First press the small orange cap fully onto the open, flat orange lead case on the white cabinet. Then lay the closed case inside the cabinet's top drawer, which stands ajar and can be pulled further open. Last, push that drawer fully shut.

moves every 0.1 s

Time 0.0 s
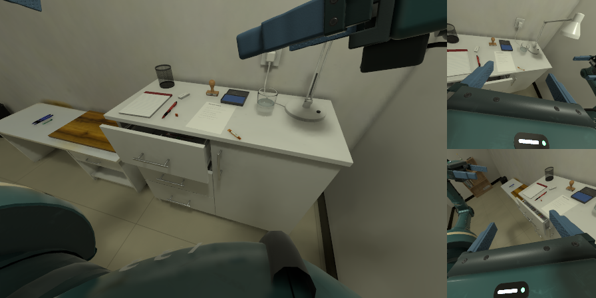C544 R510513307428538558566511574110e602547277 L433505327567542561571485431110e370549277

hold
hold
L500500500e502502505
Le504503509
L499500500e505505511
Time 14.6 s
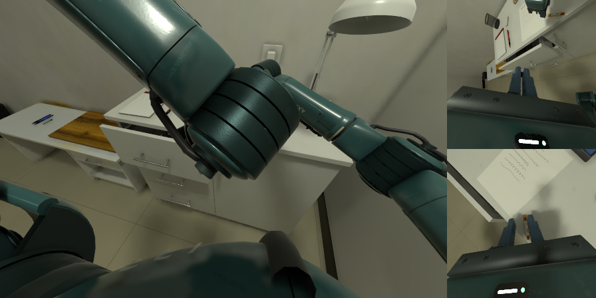C544 R503586370468587539577500564027e567555293 L482551315468556577539581457005e440478296

hold
hold
R502507502500501500500
R503514504
R503517503
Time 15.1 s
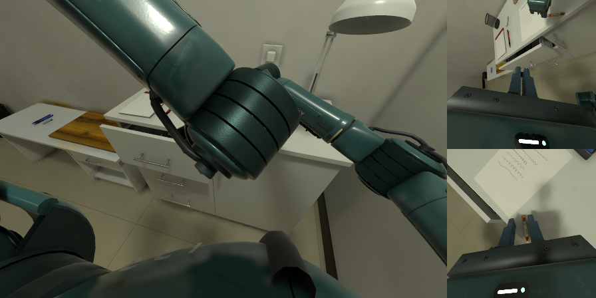C544 R503588371469587539578500563027e567556293 L482551315468556577539581457005e440478296

R501515502
R501513501
R500511500
R500509500
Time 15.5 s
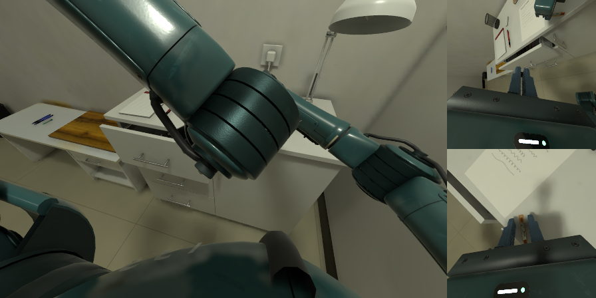C544 R504594371469587539578500563027e567559292 L482551315468556577539581457005e440478296

R500508500
R500505500
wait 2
R500502500
R500504500
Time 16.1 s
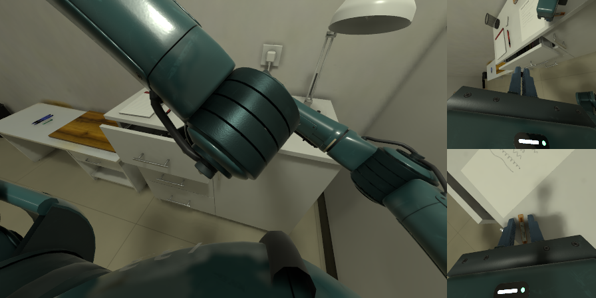C544 R504596371469587539578500563027e567560292 L482551315468556577539581457005e440478297

hold
R500504500499500500500
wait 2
R500502500499500500473
R500500500
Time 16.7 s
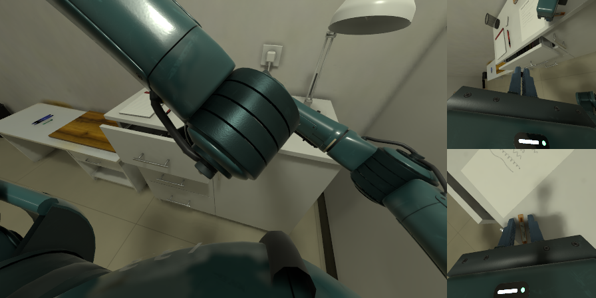C544 R504596371469587539578500563023e567560292 L482551315468556577539581457005e441478297

R499499499
hold
hold
hold
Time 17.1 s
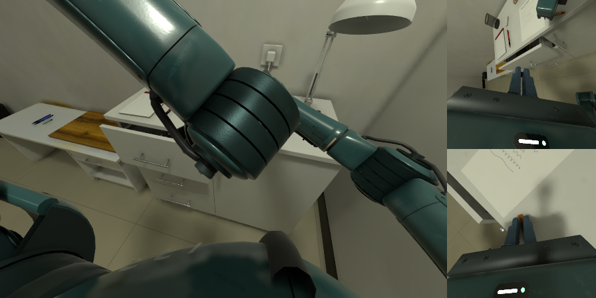C544 R504596371468587538578501563010e567559292 L482551315468556577539581457005e440478296

Le500494492
Le502489484
L501499499e503487480
R500493500 L505498499499501500500e505491485
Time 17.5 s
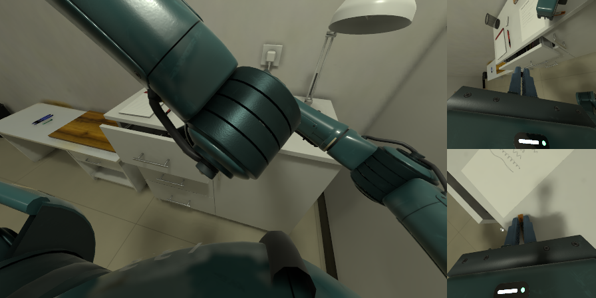C544 R504596371468587538578501563010e567559292 L482551315468555577539582457005e441475291

R500483499 L512497499498502501500e508496494
R501471494498500500500e501489502 L521495498496502502500e514500499
R503461487493500500500 L530493497495503503500
R505455480490500500500 L535492497495503504500
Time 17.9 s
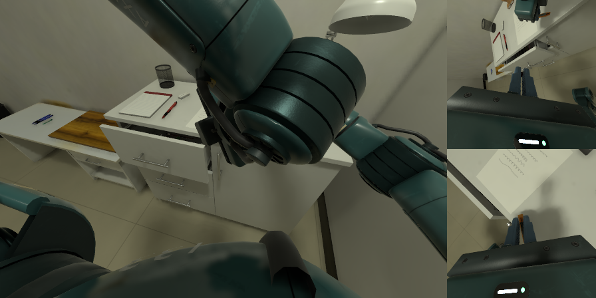C544 R504582367468589533578504563010e567554293 L492549314469559574534580451005e447474290

R505456473488500500500 L535492497495503504500
R507461467487500501500 L535492497495504504500
R508465464487500501500 L535492498495504504500e525502495
R509468460486501500500 L536491499495504504500e526501491
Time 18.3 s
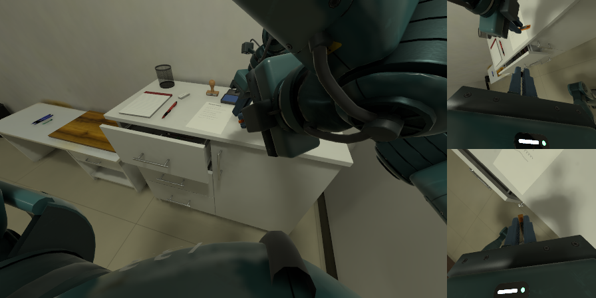C544 R507566353467593517578516561010e571546293 L507545313468563571526578443005e458475289

R509470457486501500500 L535491499495504504500e525504493
R510475458487500500500e517485496 L532493500496503503500
R509480461489500500500e521479493 L529494502497502503500e513503500
R507485467491500500500e519479493 L523496503498502502500e516507500
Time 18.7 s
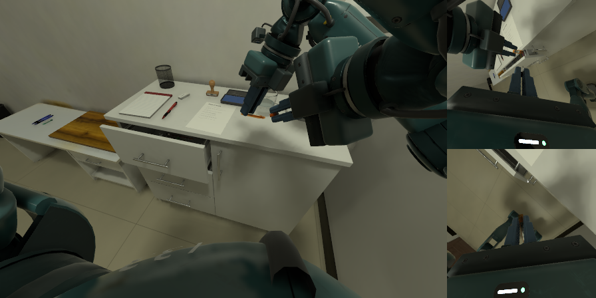C544 R511556338467594503578525557010e577539291 L519543313467565569521576438005e468478287

R505490475493500500500e514484494 L514499505
R503495486495500500500e508490496 L506500505
Re504494498 L502500503
R500500498
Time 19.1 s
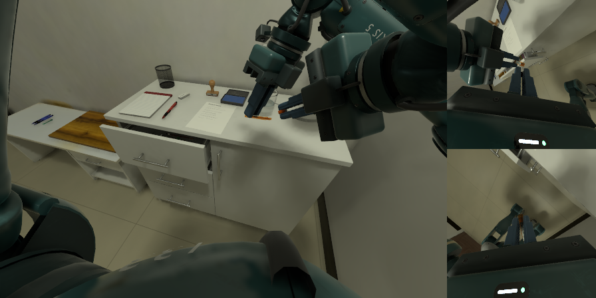C544 R512554331467594496578529555010e582535289 L523543314467565568520575437005e471479288

hold
hold
R500501497500502502500 L499502495500502501500
R499502490500506504500 L497504487500505504500
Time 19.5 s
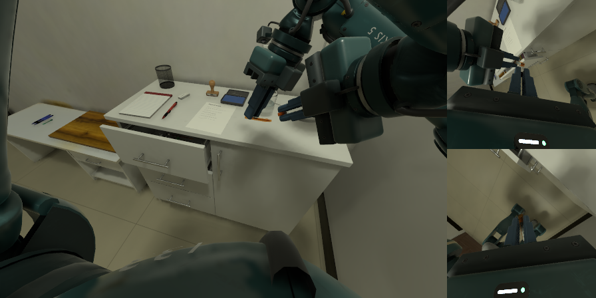C544 R512554330466594497579531553010e583535289 L523544313468565569517576437005e471479287

R500504483500509507500 L495507478501509507500
R499505479500512509500 L493510472501512509500
R499505480499511509500 L493510474501512508500
R499504483499508506500 L495507480500509506500
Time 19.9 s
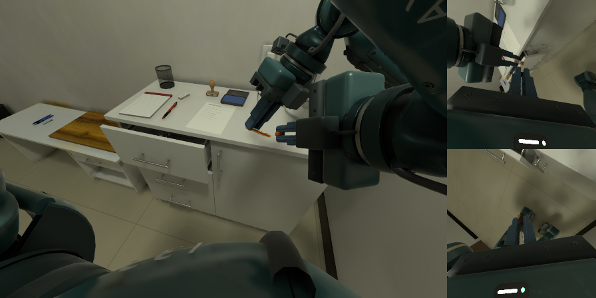C544 R512556322455589503582540541010e592541285 L520547303473560575498578437005e472478284

R500502490499505504500 L497505488500505504500
hold
hold
hold
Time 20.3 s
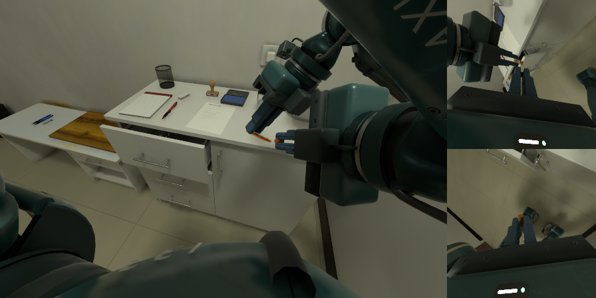C544 R512556320453588504582542538010e594543283 L520548301473559576494578437005e473477283

L501500501
L503504504
L505509509
L505512513500501501500
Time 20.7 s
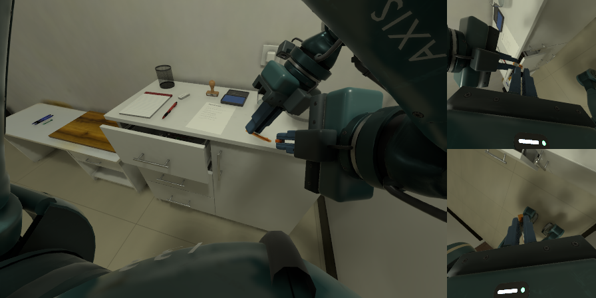C544 R512556320453588504582542538010e594543283 L521550302473559576495578437005e474478284

L504511513
L502508511
L499505508499500500500
L497503506
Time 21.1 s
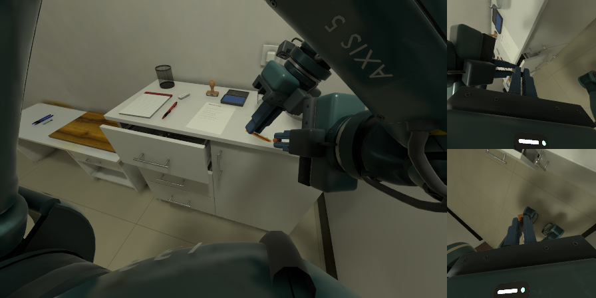C544 R512556320453588504582542538010e594543283 L521553307473560575493577437005e475480287

L497502504
L497502502
L497501501
L498501502
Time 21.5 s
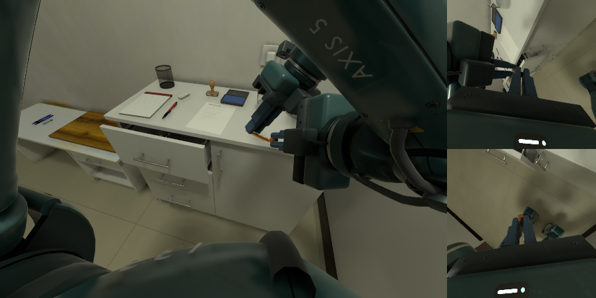C544 R512556320453588505582542538010e594543283 L520554308474560575493577436005e474480288

R500500499 L498501502
L497501500
L496501499
L495501498
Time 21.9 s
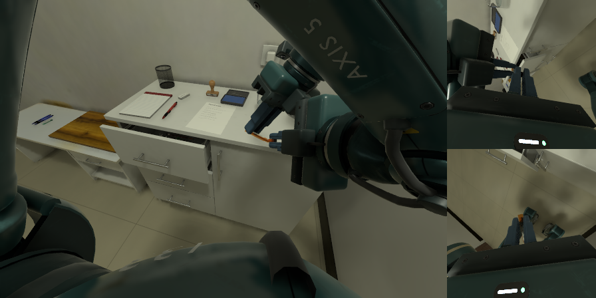C544 R511556320453588505582542538010e594543283 L520554308474560575493577436005e473480288

L495501498501501501500
L496501499504506501500
L497501500508511501500
L497501501510513502500
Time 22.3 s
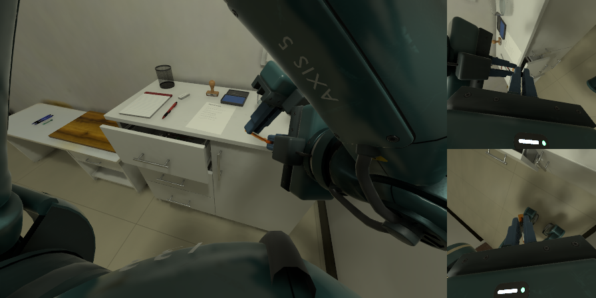C544 R511556320453588505582542538010e594543283 L519555307481556581487580442005e472479286

L497501502510514502500e498495488
L498501504510514502500
L498501505508512502500
L498501506505507501500
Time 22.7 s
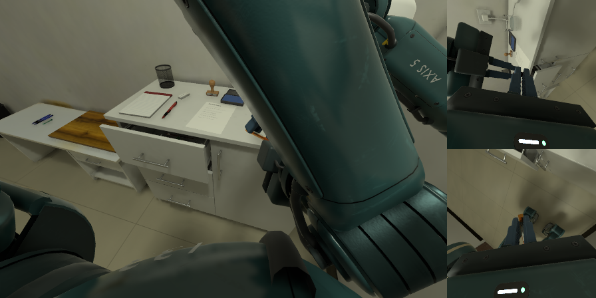C544 R511556320453588505582542538010e594542283 L518554309498543590474587458005e472476282

L499501505
hold
hold
hold
L497501505
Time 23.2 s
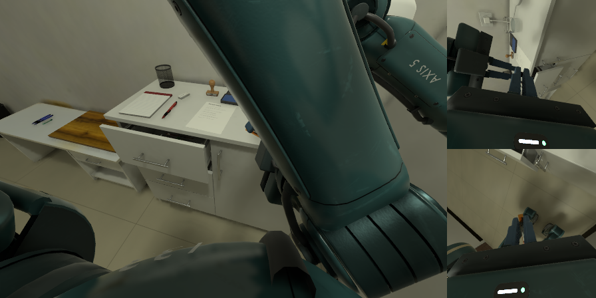C544 R511556320453588505582542538010e594542283 L518555309499542591474587459005e471476282

L496502507
L495502508
L495502508
hold
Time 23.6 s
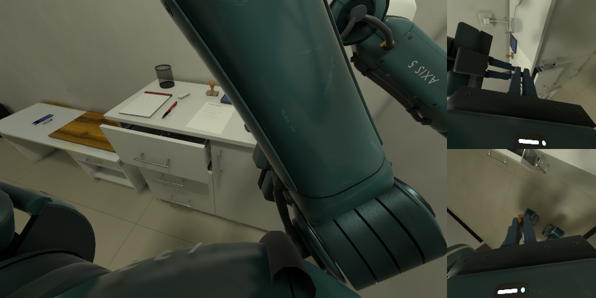C544 R511556321452588506582542538010e594543283 L518555310500543590474587459005e471476283

L495502508
hold
hold
hold
L498500503
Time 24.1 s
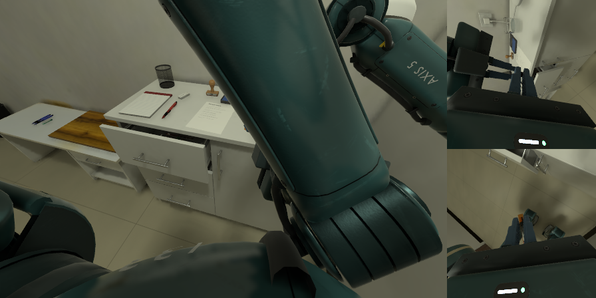C544 R511556321452588507582542538010e594543283 L518555310500543590474587459005e470476283

L500499500
L501499498
L501499498
L501500499
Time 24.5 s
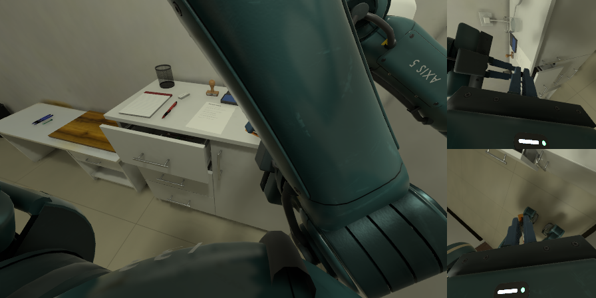C544 R511556320453588505582542538010e594542283 L518555309499542591474587459005e471476282

L501500499
hold
R500500500
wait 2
L500500500500500500531
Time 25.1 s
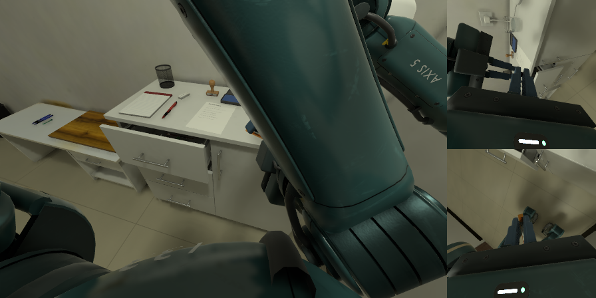C544 R512556320453588504582542538010e594542283 L518555309498542591474587459006e472477282

hold
hold
hold
hold
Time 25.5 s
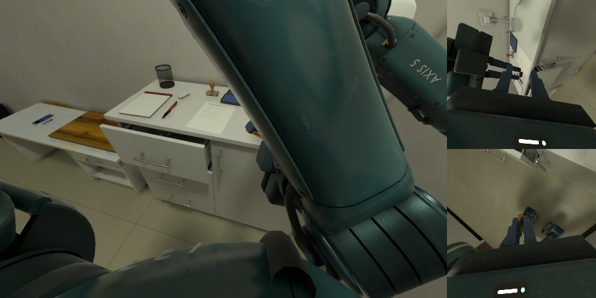C544 R512556320453588504582542538010e594542283 L518555309498542591474587459036e472477282

hold
Le499503506
Le499510519
Le499517530
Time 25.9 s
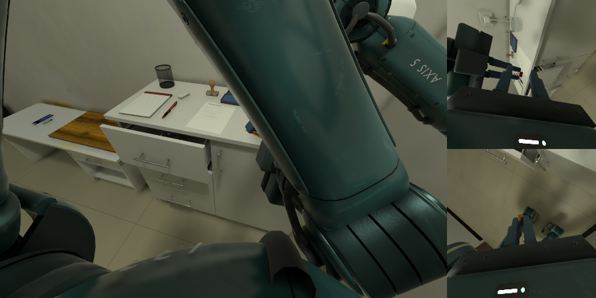C544 R512556320453588504582542538010e594542283 L518554309498542591474587459036e472478286

L500500501e499520532
Le500523531
L499501501e500524528
L499501500500500501500e501522523
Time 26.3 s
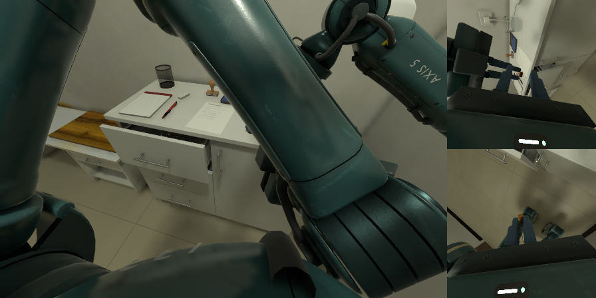C544 R512556320453588504582542538010e594542283 L518555309499542591474587459036e471488299

L501499497e502510509
R501500502 L502498495e503499497
R503503509502498499500
R505506518504494499500 L500496499
